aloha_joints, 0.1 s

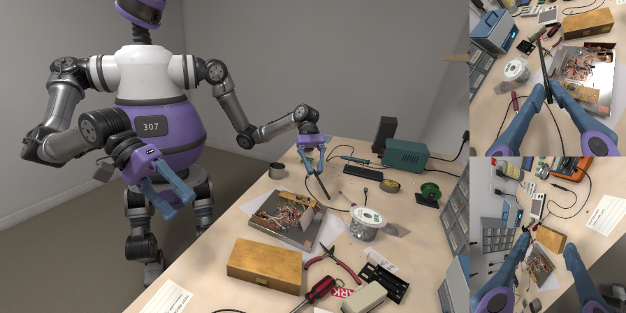R joints 56 1 -50 76 -138 62 88, 625 104 208, 48 59 -65, -35 -55 -76, 60. L joints -2 25 40 110 54 -83 140, 448 520 137, 74 -16 -66, -28 -96 -8, 9. Torso joints 236. Camera 971 146 466, -88 19 -43, 21 98 -1
[-0.039, 0.433, 0.707, 1.916, 0.950, -1.446, 2.435, 0.09, 0.978, 0.020, -0.874, 1.323, -2.401, 1.090, 1.531, 0.60, 0.236]

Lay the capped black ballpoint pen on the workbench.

[-0.103, 0.427, 0.821, 1.884, 0.987, -1.441, 2.391, 0.00, 0.978, 0.019, -0.875, 1.322, -2.401, 1.090, 1.531, 0.60, 0.236]
